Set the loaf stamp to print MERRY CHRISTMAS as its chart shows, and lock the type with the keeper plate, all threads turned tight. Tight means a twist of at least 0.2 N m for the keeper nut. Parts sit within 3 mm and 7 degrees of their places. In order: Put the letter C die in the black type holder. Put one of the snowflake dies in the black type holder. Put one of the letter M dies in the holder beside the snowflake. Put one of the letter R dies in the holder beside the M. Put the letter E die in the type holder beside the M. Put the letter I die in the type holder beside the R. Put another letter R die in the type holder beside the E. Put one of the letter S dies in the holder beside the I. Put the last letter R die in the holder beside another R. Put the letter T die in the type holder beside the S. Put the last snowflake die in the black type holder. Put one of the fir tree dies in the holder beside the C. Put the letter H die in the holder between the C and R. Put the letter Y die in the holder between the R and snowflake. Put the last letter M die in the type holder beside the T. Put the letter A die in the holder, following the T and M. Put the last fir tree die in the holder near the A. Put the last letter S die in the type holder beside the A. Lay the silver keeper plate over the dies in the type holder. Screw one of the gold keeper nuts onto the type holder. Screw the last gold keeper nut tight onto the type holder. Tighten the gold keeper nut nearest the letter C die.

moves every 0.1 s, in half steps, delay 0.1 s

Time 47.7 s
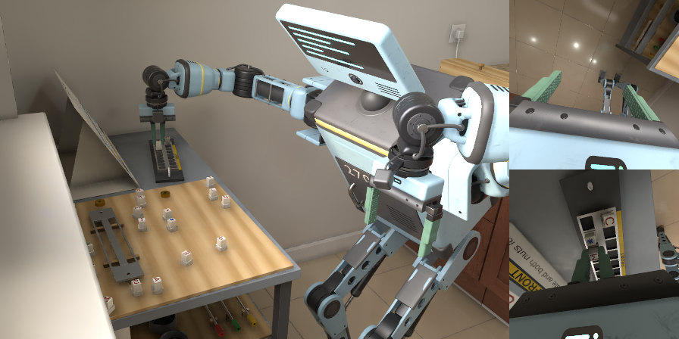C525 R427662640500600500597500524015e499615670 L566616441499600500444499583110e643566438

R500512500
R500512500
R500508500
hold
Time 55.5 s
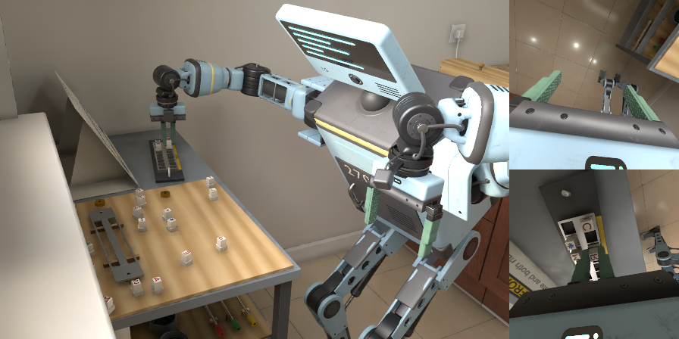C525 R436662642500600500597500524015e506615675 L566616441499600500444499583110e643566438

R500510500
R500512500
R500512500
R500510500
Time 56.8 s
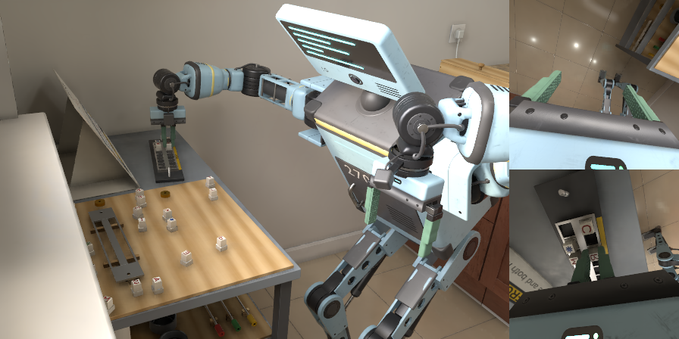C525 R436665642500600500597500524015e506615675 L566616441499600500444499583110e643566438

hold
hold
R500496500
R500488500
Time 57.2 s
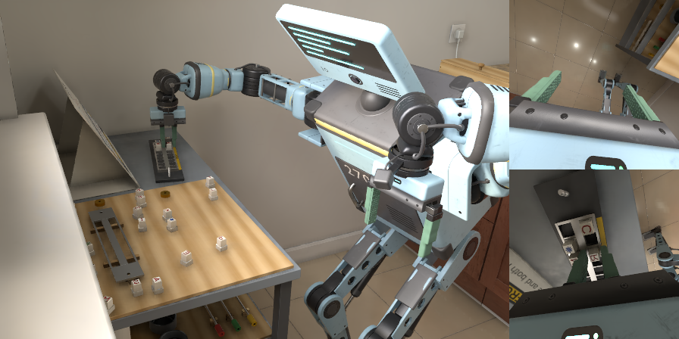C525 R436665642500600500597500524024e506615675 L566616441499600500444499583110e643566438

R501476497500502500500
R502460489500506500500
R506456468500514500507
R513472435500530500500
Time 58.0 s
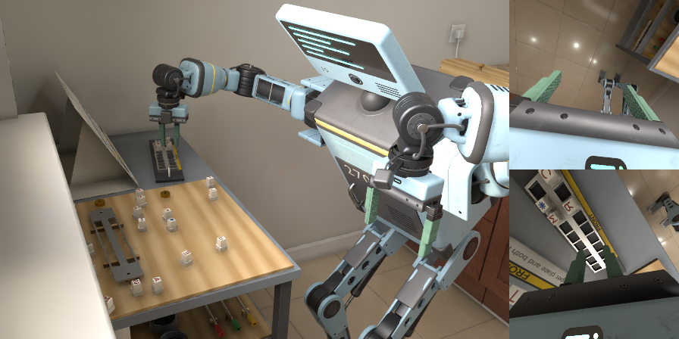C525 R441656615500600500598500481031e497614668 L566616441499600500444500583110e643566438

R525500368499564498500e443498444
R527500370499564498500e444496434
R525498368500562500500e443498425
R527502370500562500500e444498415
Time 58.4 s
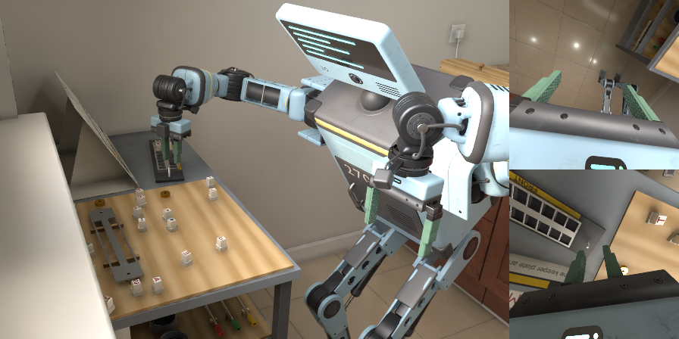C525 R447656587500600500579500438031e484614653 L566616441499600500444500583110e643566438

R527500370497564499500e450496413
R528498369497564499500e454496404
R527500370499562498500e458498392
R525500368500562500500e467492391
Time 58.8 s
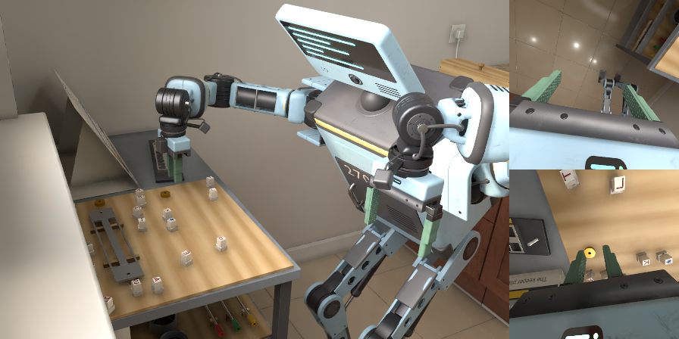C525 R453656558500600500542500409031e474613631 L566616441499600500444500583110e643566438

R527500370500562500500e475492386
R527498370497562499500
R527500370497562499500
R527502370500564500500
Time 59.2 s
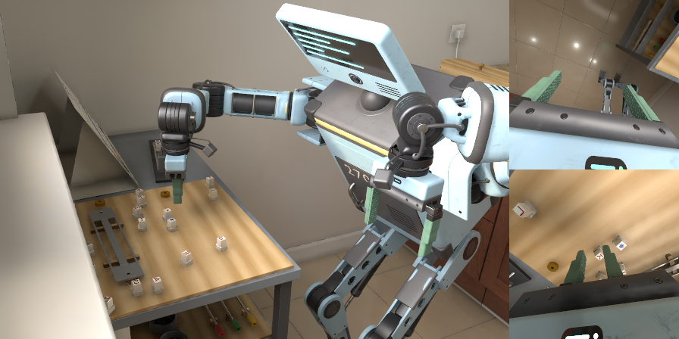C525 R459656529500600500496500400031e470612605 L566616441499600500444500583110e643566438

R525500368500564500500
R527500370500562500500
R526500377500558500500
R522504392498552501500
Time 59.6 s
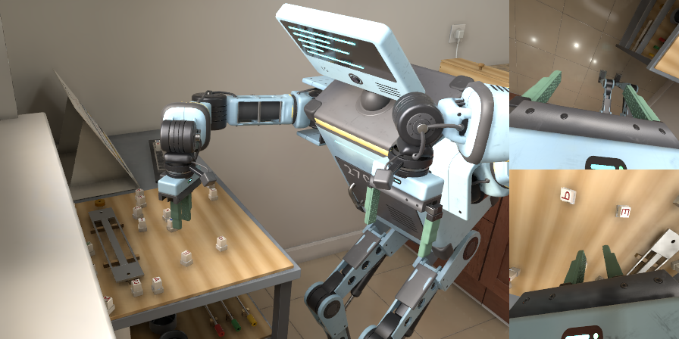C525 R465656501500600501452501413031e476611577 L566616441499600500444500583110e643566438

R516504417498540501500
R507504451498524501500
R502502477498512501500
hold
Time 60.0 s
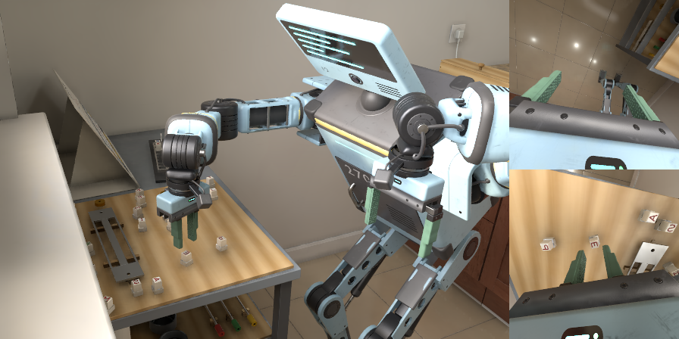C525 R468657489500600500434500425031e482611564 L566616441499600500444500583110e643566438

hold
hold
hold
R501510497500496500500
R502522496500494500500
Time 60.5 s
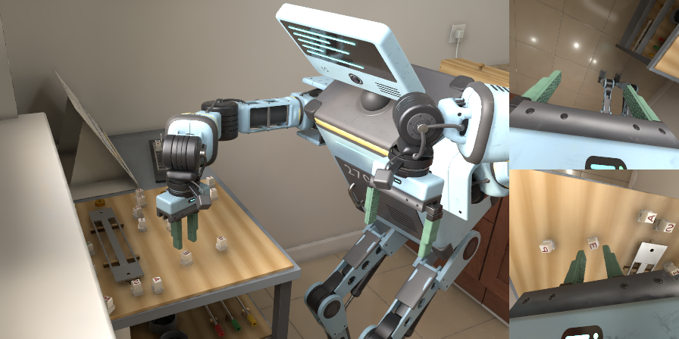C525 R468657488500600500434500425031e482611564 L566616441499600500444499583110e643566438

R503532498500496500500
R502536499
R500530500500498500500
R500520500500498500469
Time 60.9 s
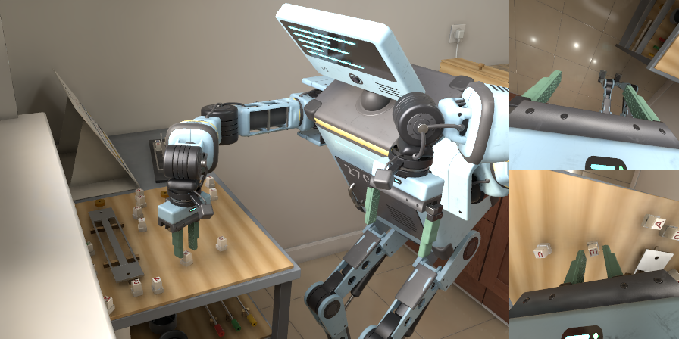C525 R469664488500600500436500423031e482615564 L566616441499600500444499583110e643566438

R500510500
hold
hold
R500498500
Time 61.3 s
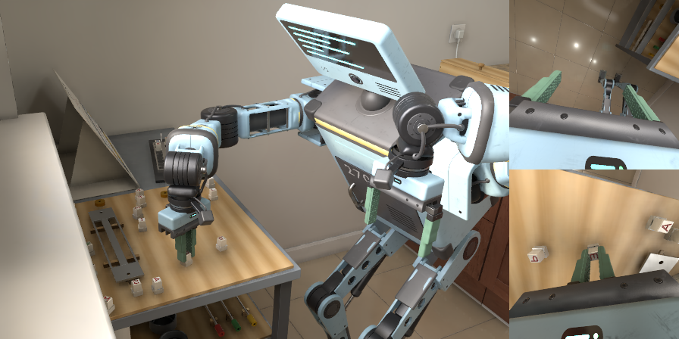C525 R469666488500600500437500422015e482615564 L566616441499600500444499583110e643566438

R500490500
R500478500
R499460506500498500500
R496446517500492500500
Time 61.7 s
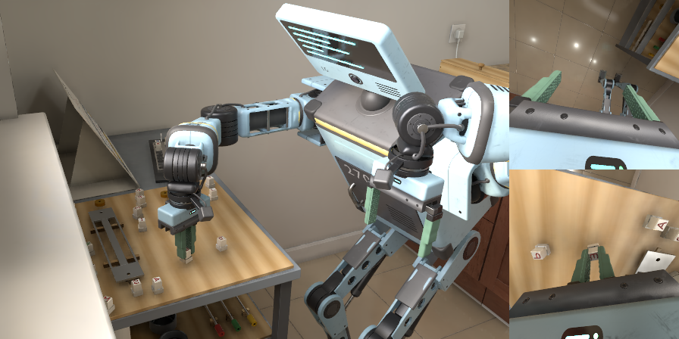C525 R468661488500600500437500422015e482613564 L566616441499600500444499583110e643566438

R489456542500480500500
R481476571500466500500
R473490595500454500500
R469496612500446500500
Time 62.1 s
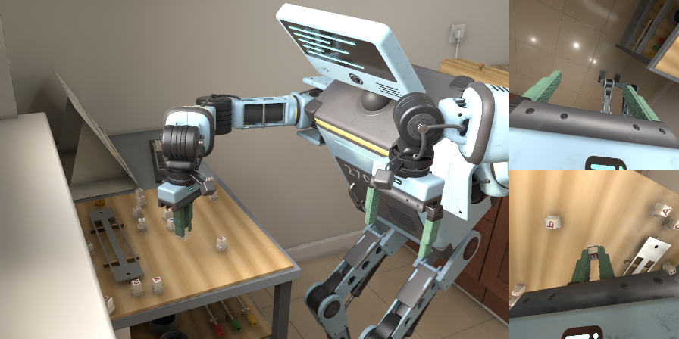C525 R464654503499600500458499409015e475611579 L566616441499600500444499583110e643566438

R469500619502442499500
R470500621502440499500e480502614
R470500621502442499500e490498615
R468500622501442502500
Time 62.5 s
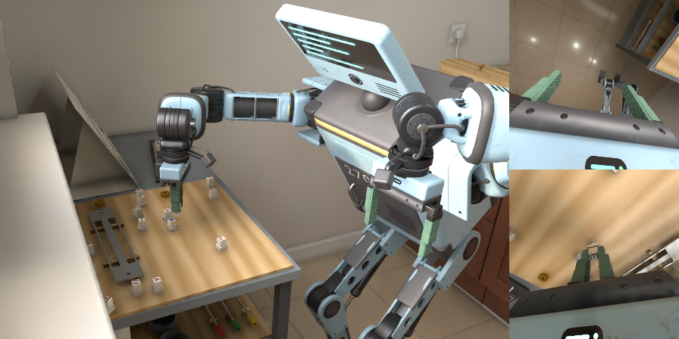C525 R457654529500600500501500400015e470611604 L566616441499600500444499583110e643566438

R469500619500442500500
R469502619502442499500
R469502619503440501500
R469500619501440502500
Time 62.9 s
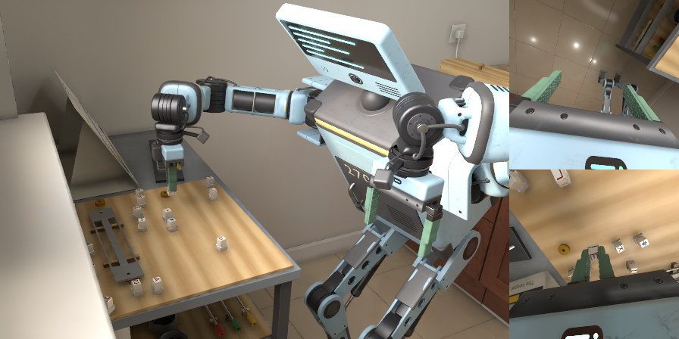C525 R450654555500600500544500410015e473613628 L566616441499600500444499583110e643566438

R469500619500442500500
R469500619500442500500
R469500619501440502500
R469500619503440501500
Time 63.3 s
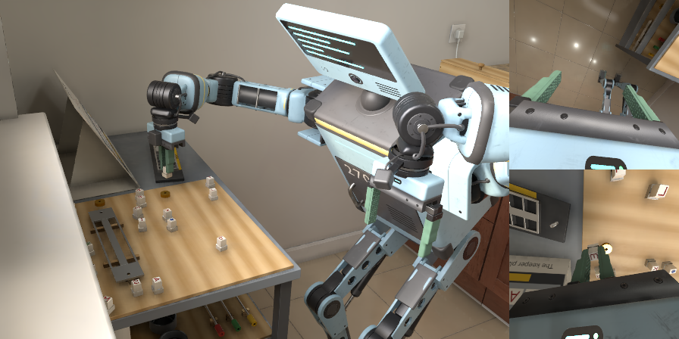C525 R443654581500600499579500438015e481614647 L566616441499600500444499583110e643566438

R469500619503442501500
R469500619500442500500
R469500619500440500500
R469500619501440502500
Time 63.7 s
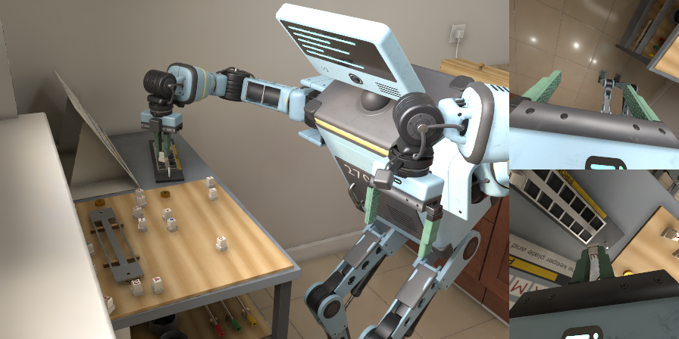C525 R436654607501600499598499478015e490615661 L566616441499600500444499583110e643566438

R469500616501442502500
R471502611501446502500
R477510588501456502500
R484516560501468502500
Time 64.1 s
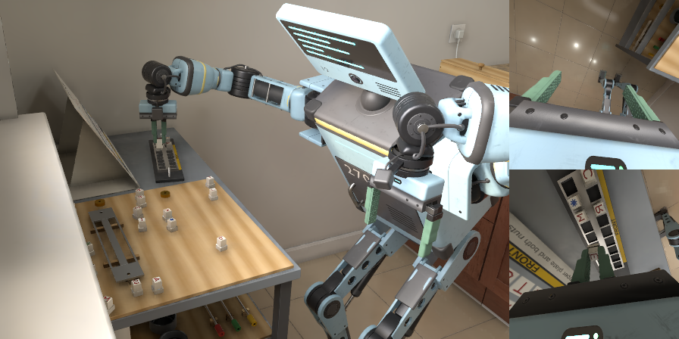C525 R430655630500600499599500517015e497614667 L566616441499600500444499583110e643566438

R491524531503482501500
R496530512
R499526503500498500500
R500516500
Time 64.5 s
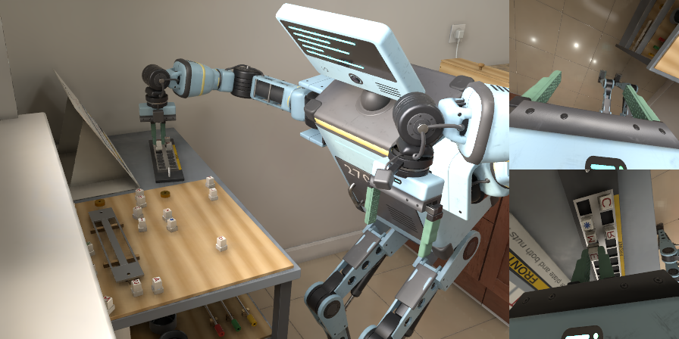C525 R429661635500600500597500525015e498615669 L566616441499600500444499583110e643566438

hold
hold
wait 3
R502500499
hold
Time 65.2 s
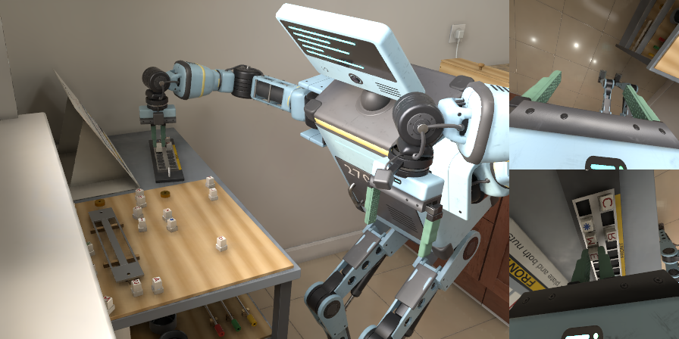C525 R429661634500600500597500525015e498615669 L566616441499600500444499583110e643566438

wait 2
R499502498
R499506498
R499508498
R500510500
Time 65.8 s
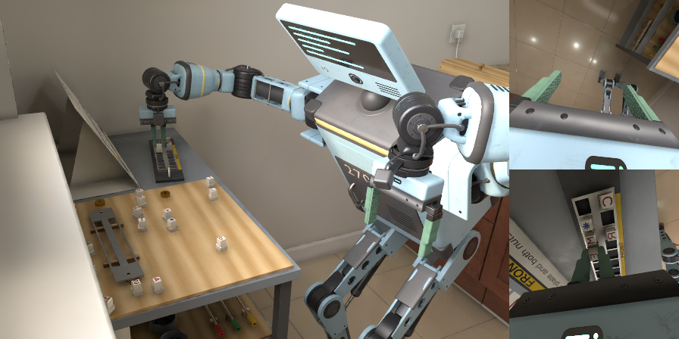C525 R429662634500600500597500525015e498615669 L566616441499600500444499583110e643566438

R500512500
R502514499
R502510499
hold
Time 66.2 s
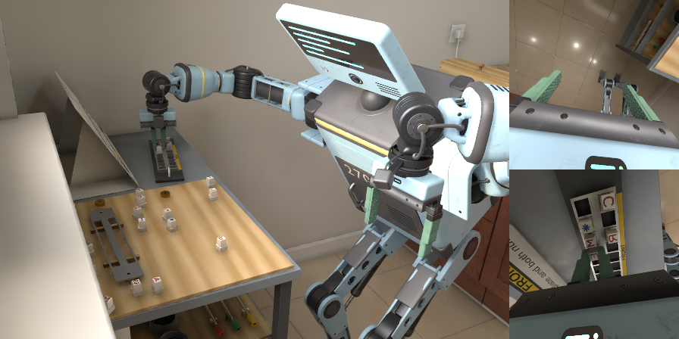C525 R429665634500600500597500525015e498615669 L565616441499600500444499583110e643566438

hold
R500502500499500498510
R500502500499500498509
hold
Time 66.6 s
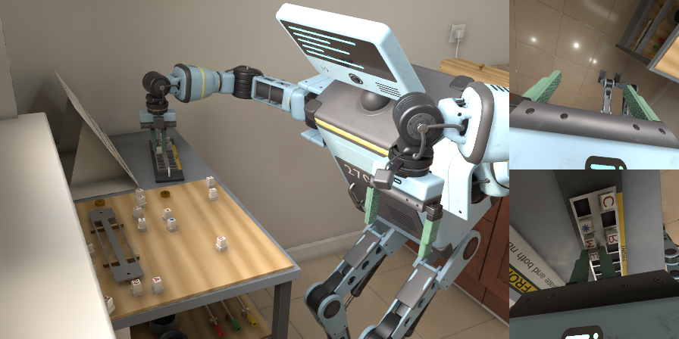C525 R429665634500600500597500525024e498615669 L566616441499600500444499583110e643566438

hold
R499496498
R500488500
R501476497500502500500
R502460489500504500500
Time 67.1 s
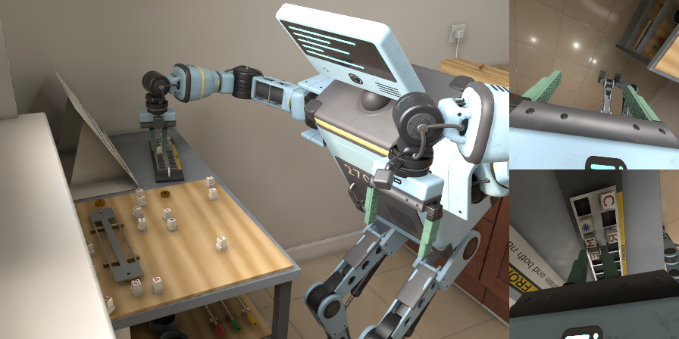C525 R429663634500600500597500525024e498615669 L566616441499600500444499583110e643566438

R502456470500510500507
R504472439500524500500
R505488407500536500500
R507498384500544500500
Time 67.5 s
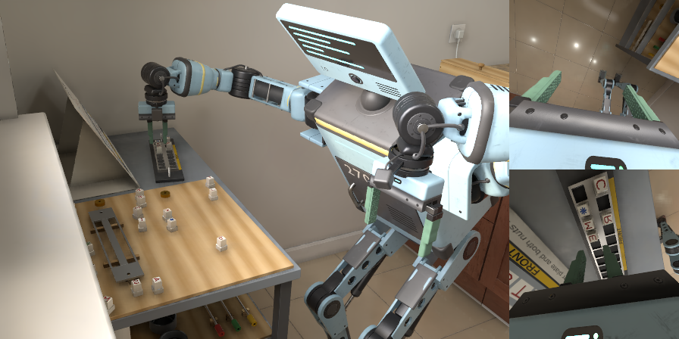C525 R430656624500600499599500512031e493615664 L566616441499600500444500583110e643566438

R509500371500548500500
R508500367499550498500e449500435
R508500367499552498500e446498423
R508498367499552498500
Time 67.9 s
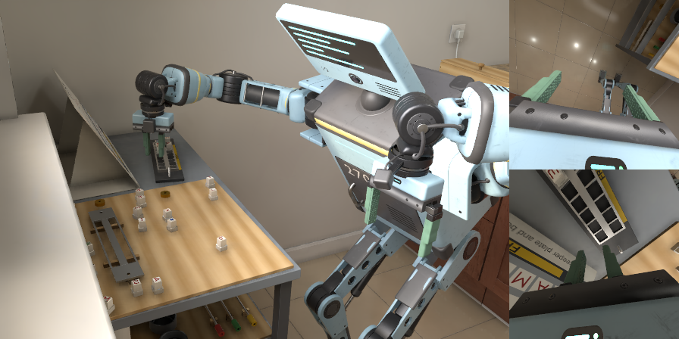C525 R432656596500600500597500475031e482616650 L566616441499600500444500583110e643566438

R508500367500550500500
R507500368500550500500
R507500368499552498500
R508500367497552499500
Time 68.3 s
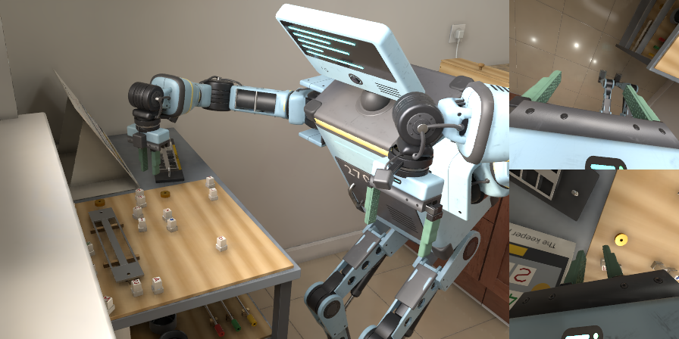C525 R434656567500600500581500441031e473617628 L566616441499600500444500583110e643566438

R508500367498550501500
R509500369500550500500
R510500373500548500500
R507504387500544500500
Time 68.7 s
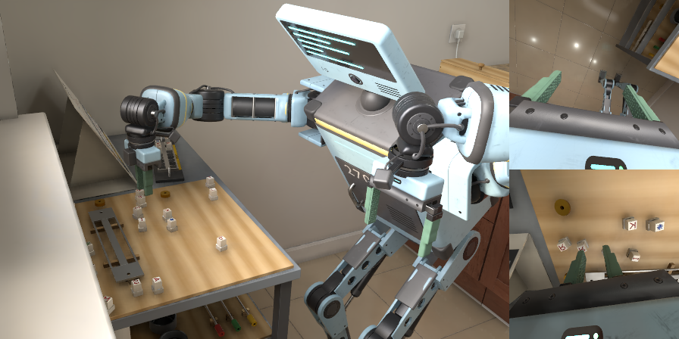C525 R436656539501600500553500415031e470616602 L566616441499600500444500583110e643566438

R504506412500534500500
R505504447498520501500
R501502476498510501500
hold
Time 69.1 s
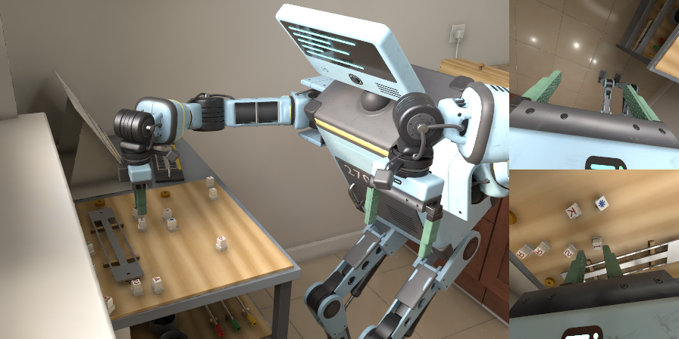C525 R437657522500600500533500406031e472616589 L566616440499600500444500583110e643566438

hold
hold
R503510501500504500500
R504522500500508500500
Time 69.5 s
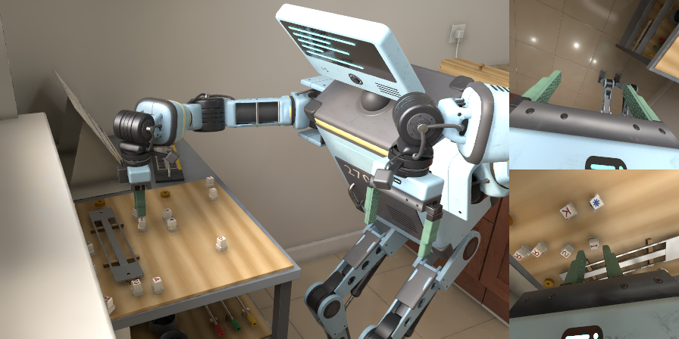C525 R437657522500600500532500405031e472616589 L566616441499600500444499583110e643566438

R503532501
R500536500500504500500
R500530500
R502520499500500500469
